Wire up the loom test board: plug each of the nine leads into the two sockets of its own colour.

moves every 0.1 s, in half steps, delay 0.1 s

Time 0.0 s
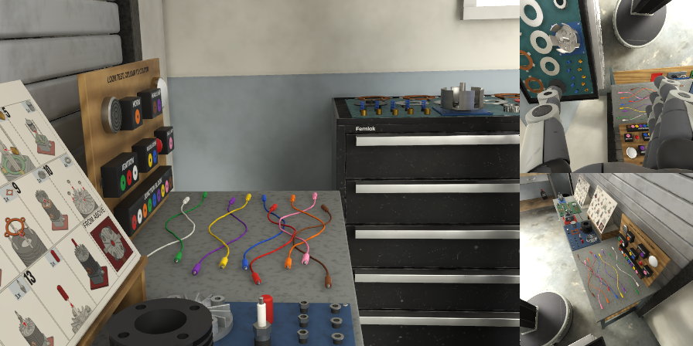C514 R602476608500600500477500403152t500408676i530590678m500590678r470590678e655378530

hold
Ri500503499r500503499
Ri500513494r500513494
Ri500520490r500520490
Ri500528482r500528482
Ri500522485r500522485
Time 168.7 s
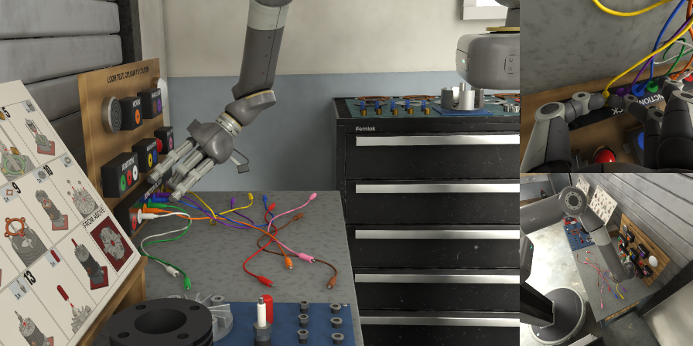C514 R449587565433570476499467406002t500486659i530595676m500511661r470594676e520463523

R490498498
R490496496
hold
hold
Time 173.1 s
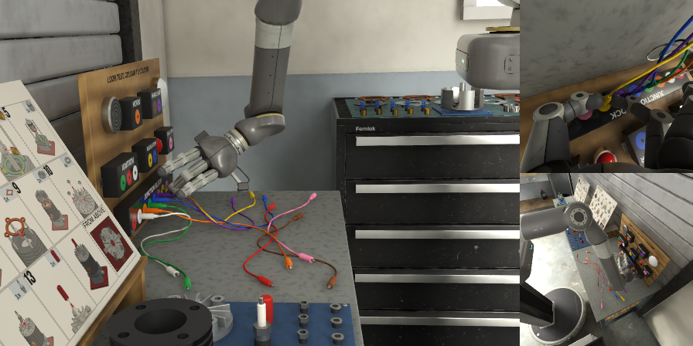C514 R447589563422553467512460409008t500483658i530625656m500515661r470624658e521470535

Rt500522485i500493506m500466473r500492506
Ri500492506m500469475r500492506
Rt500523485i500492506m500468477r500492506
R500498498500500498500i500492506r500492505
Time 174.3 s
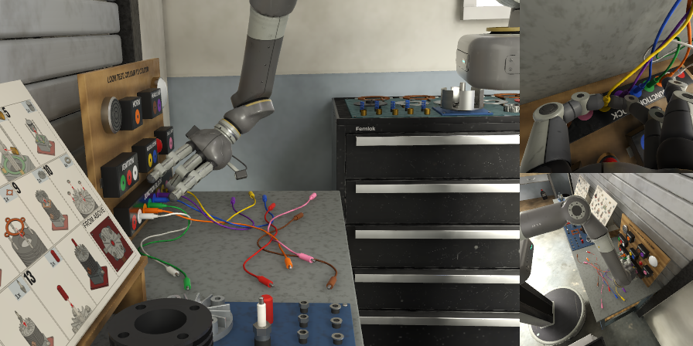C514 R447589563432565466505457410003t500485657i530598675m500512658r470597675e520468530

R468492498
R472492496
hold
hold
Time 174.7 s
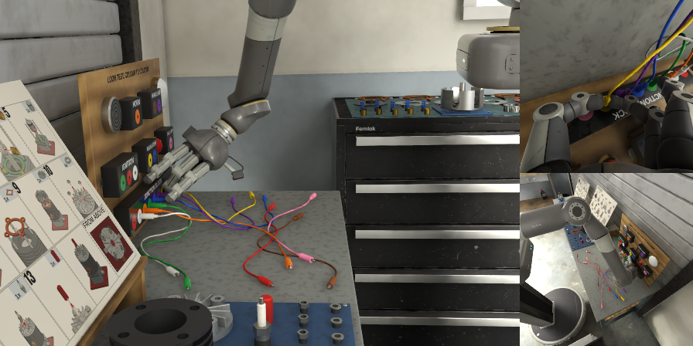C514 R446589563432565465505457410003t500485657i530595676m500512658r470596676e520469531

R486490496
R496490496
R500492494
R504492494
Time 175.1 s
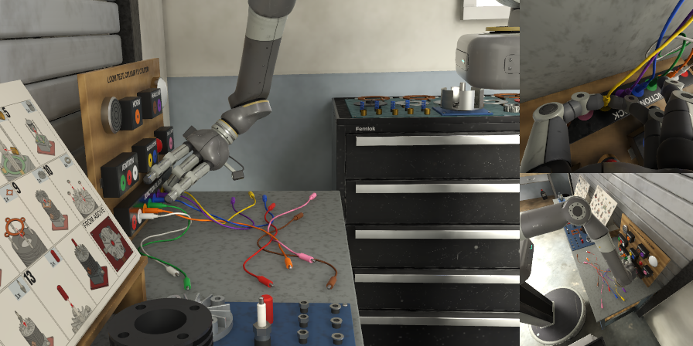C514 R446589563432564466505457410003t500485657i530595676m500511658r470595676e520468530

hold
hold
R496494496
R490494496
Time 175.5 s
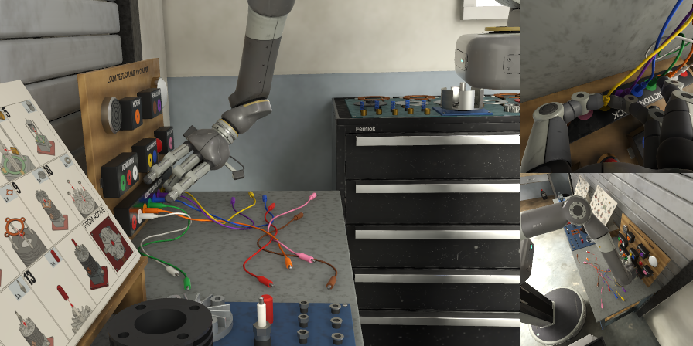C514 R446589563432565466505457410003t500485658i530595676m500511659r470594676e520468530

R488494496
R484492496
hold
R486492496t500517489m500474483
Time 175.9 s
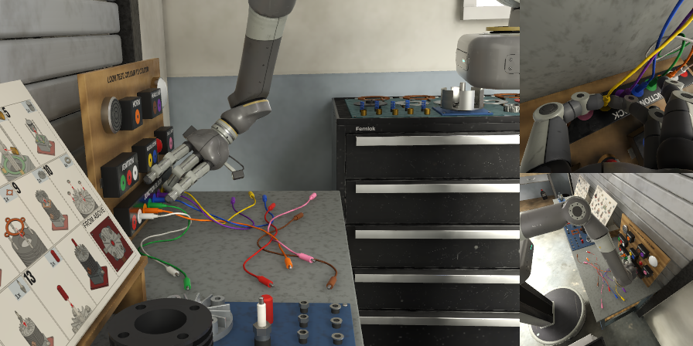C514 R446589563432565465505457410003t500485657i530595676m500511658r470595676e520468531

R492492496t500506497m500490495
R500492496t500499500m500499500
R500494496t500498500m500501500
Rt500497500m500503500
R500496498t500497499m500503499
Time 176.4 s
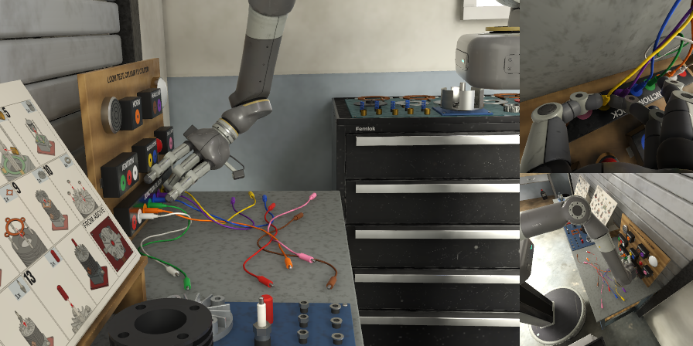C514 R446588563432564465505457410008t500482658i530595676m500513660r470594677e520467530

hold
R506492500
R512484504r500502499
R524472510
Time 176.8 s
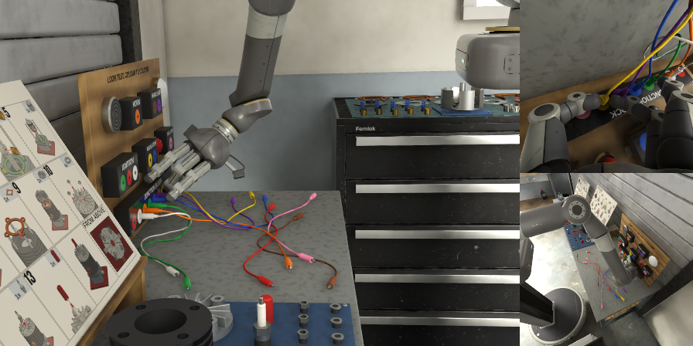C514 R447587563432564465506457410013t500479657i530595676m500515659r470593677e521466530

R536466514500504500500i500507497m500502500r500508496
R554470521502520500500t500499501i500518490m500503501r500516492
R572484523504536498500i500520489m500503501r500525485e508450472
R578494523504548496500i500519488e507456456
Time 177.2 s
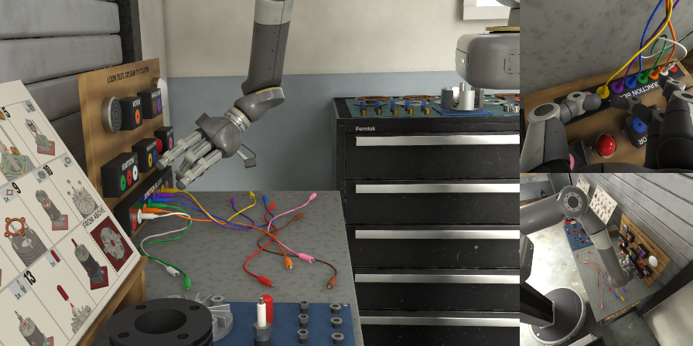C514 R457581567429565474496459409015t500479657i530605671m500517659r470602672e522455528

R576500521506556496500i500514490r500517488e505464448
R572502521508558494500i500509493r500509493e505470442
R570504521508558494500i500505495r500505495e505478434
R566504521506560494500i500503497r500502498e505486428
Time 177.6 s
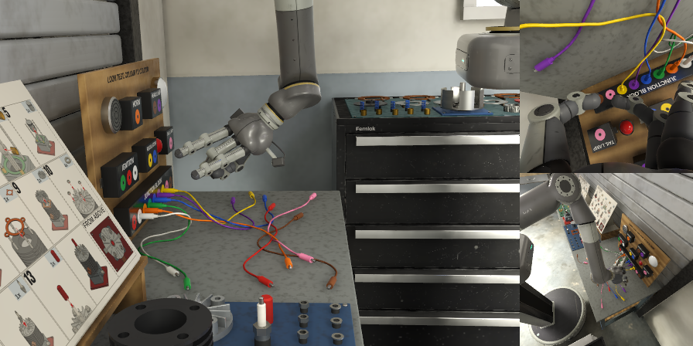C514 R473581572427568507458464417017t500478658i530622660m500518660r470623658e523449516

R564504519504562494500i500504497
R562502519502562496500r500505496
R562502521502564498500i500504496
R560504521500566498500i500501499r500503497
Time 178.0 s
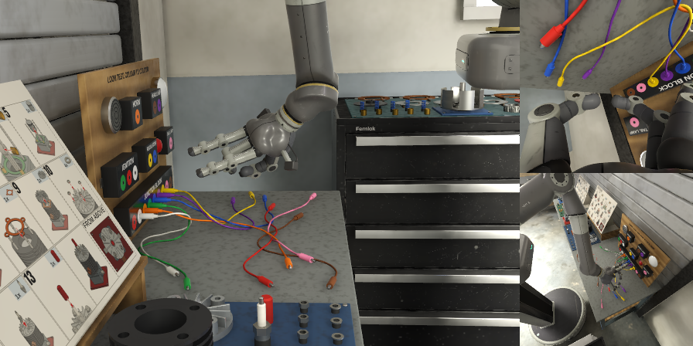C514 R488582578440570540424467444017t500478658i530624658m500518660r470623658e525447501

R560504521500566498500
R560502523500566498500
R562502523500566498500
R564504523500566500500
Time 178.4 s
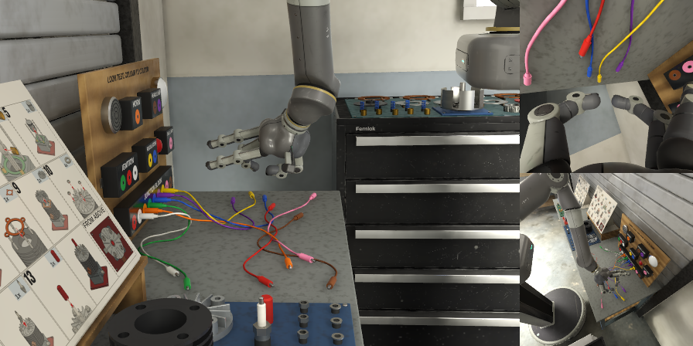C514 R502582583467571562406467488017t500478658i530625657m500519660r470625657e527450486

R564504525500564498500
R562504525498560492500
R560504525496554488500
R552502523494544484500
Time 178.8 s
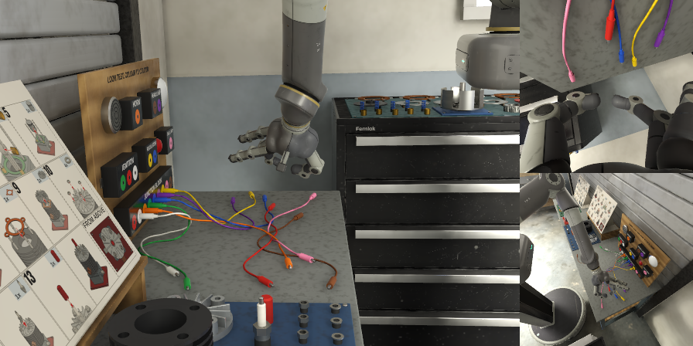C514 R517583589501572569410471532017t500478658i530624657m500519660r470625657e529464472

R544500521492534480500
R536500518490524482500
R528502516492518486500
R522502512494512490500
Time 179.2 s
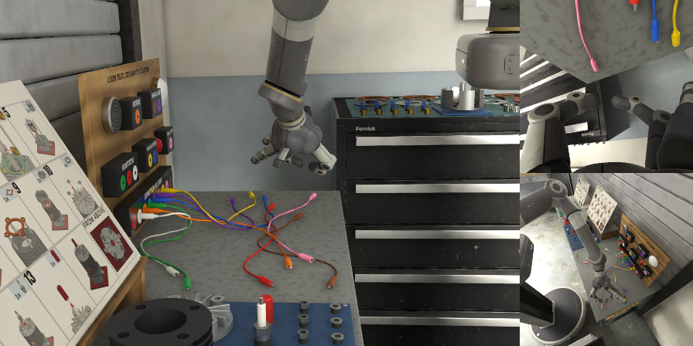C514 R527583593526575561417484554017t500478658i530624657m500519660r470625657e526472474

R516500506498506496500
R508500502
hold
hold
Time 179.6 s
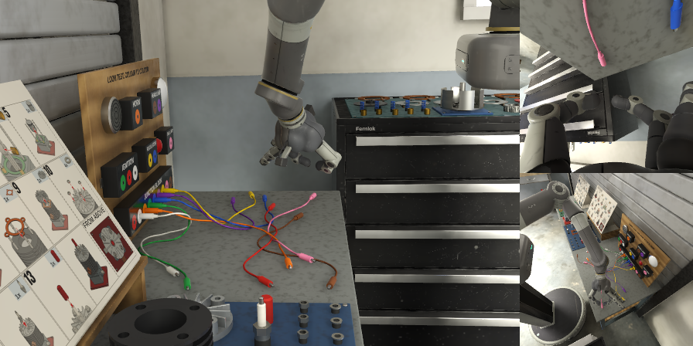C514 R530583594530575559419487557017t500478658i530624657m500519660r470625657e526472476

hold
R502508500500498500500t500501500
R502520498500496500500
R498534494500492500500
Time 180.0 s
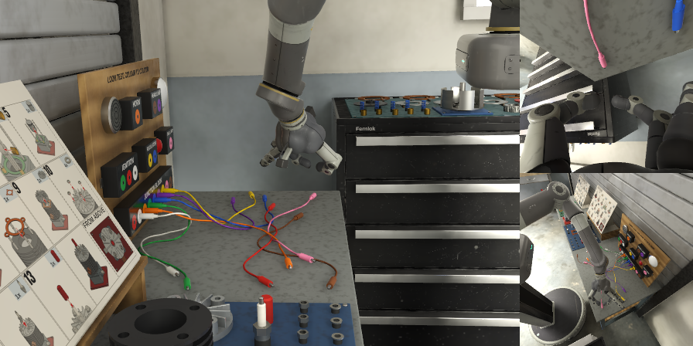C514 R531585594529575559418488556016t500479658i530624657m500519660r470625657e526473476

R494544488500488500500
R494546488500488500500
R494542490500488500500
R496536494
